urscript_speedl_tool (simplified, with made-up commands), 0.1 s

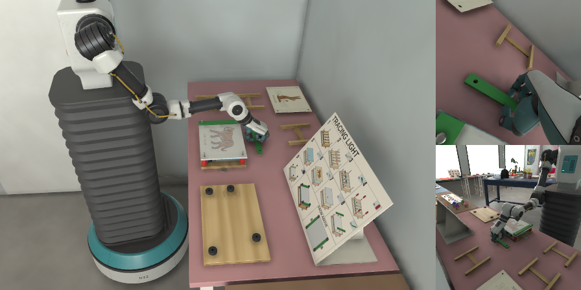R 173 907 1159, 0 100 0, 100 0 8, 8, tips 18 30 107, 18 63 108, 6 44 66, -10 41 59, -21 40 54. Base. Camera 906, 0 62 78, 100 -1 0

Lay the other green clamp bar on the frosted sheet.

speedl(in_tool([-0.016, -0.014, -0.129, 0.01, 0.01, -0.13]), a=5)
rq_move(255)
set_thumb([0.000, 0.000, 0.000])
set_index([0.000, 0.000, 0.000])
set_middle([0.000, 0.000, 0.000])
set_ring([0.000, 0.000, 0.000])
set_little([0.000, 0.000, 0.000])
set_base([0.000, 0.000, 0.00])
